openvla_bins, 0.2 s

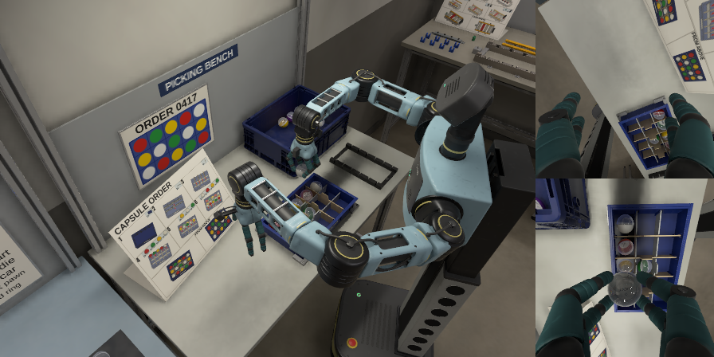R 121 -34 1356, 1 69 73, 75 48 -46, 29, tips 19 -22 131, 19 23 131, -19 23 131, -19 -23 131. L -55 152 1115, 0 69 72, -40 -66 64, 112, tips 19 66 131, 19 -66 131, -19 -66 131, -19 66 131. Base. Camera 1160, 0 -69 -72

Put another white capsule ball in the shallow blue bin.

125 165 121 128 128 128 32 128 128 128 128 128 128 128 128 128 128 128 128 128 128 128 128 128 128 255 128 128 128 128 128 128 128 128 128 128 128 128 128 128 128
